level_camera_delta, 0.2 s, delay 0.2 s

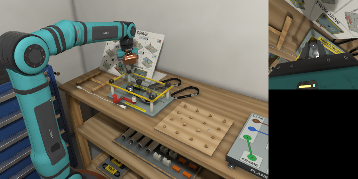R -54 512 1067, 1 100 0, 99 -1 14, 27. Camera 612, -2 51 86, 100 5 0

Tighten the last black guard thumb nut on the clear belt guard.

R498483496500497499515
